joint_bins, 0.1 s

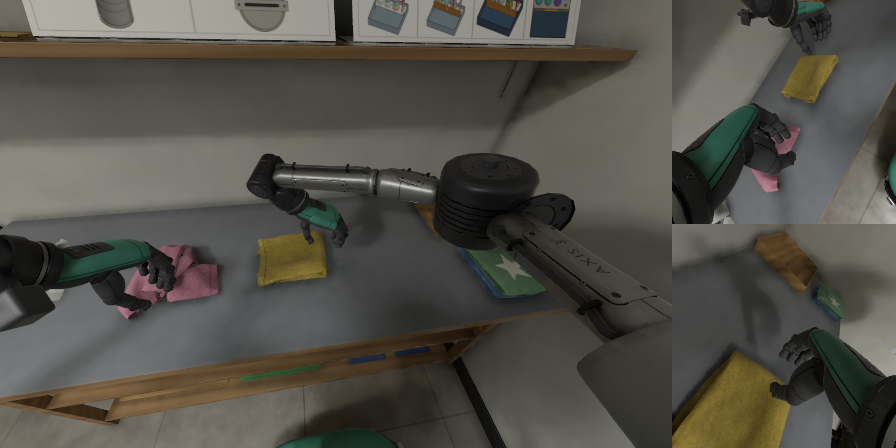R joints 95 6 -98 69 70 -112 146, 542 -47 873, 0 2 -100, 8 -100 -2, 43, tips 15 18 124, 21 76 125, 4 77 125, -13 77 121, -27 79 109. L joints 69 98 -63 140 80 -50 17, 387 247 941, -1 0 -100, -87 50 1, 21, tips 15 -29 125, 21 -65 125, 4 -65 125, -13 -65 122, -28 -67 110. Torso joints 227. Base. Head -9 34. Camera 151 -13 1283, 73 -12 -68, -15 -99 2

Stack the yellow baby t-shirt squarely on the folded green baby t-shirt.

127 128 129 127 128 128 130 115 128 128 128 128 128 128 128 128 128 128 128 128 128 128 128 128 128 128 128 128 128 128 55 128 128 128 128 128 128 128 128 128 128 128 128 128 128 128 128 128 128 128 128 128
